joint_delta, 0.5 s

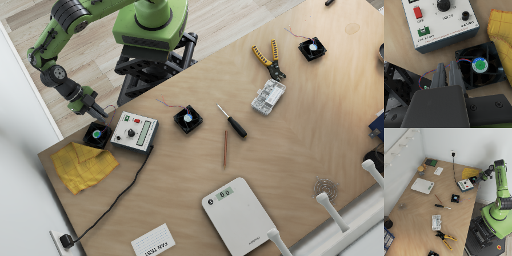R joints 115 65 -25 84 -70 27 -77, -75 -430 49, 59 -18 -79, -25 -97 4, 10. Torso joints 158. Camera 388 -874 1148, -11 39 -92, 98 20 -3

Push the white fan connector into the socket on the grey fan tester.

R569551570453472513495500
